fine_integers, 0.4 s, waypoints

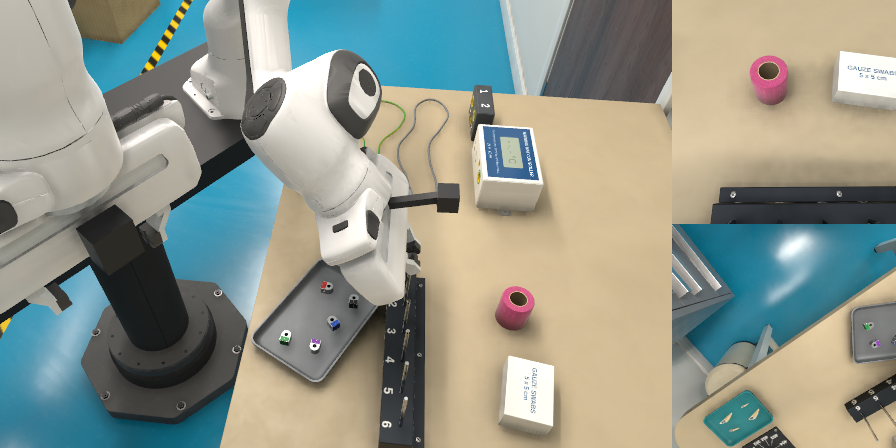R 599 -203 345, 0 0 -100, 0 100 0, 80. L 704 115 149, 51 36 -78, 59 -81 0, 17. Camera 939 -288 725, -45 49 -75, 74 67 0
59880,-20288,34454,7,-31409,0,8000,70418,11467,14928,-26556,-8600,-9298,1729

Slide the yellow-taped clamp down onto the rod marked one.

59882,-20234,34453,13,-31415,1,8000,67747,15312,12854,-26579,-8638,-9114,28
